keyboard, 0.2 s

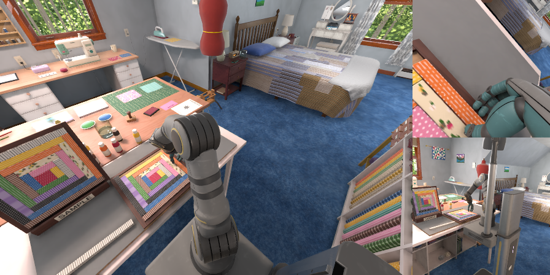R -151 629 486, -16 97 -17, 64 24 73, 22, tips 13 21 104, 20 56 105, 5 56 105. Base. Camera 670, 0 70 72, 100 0 0

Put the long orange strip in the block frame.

> z5 thumb 0 -2 0 index 0 1 0 middle 0 2 0
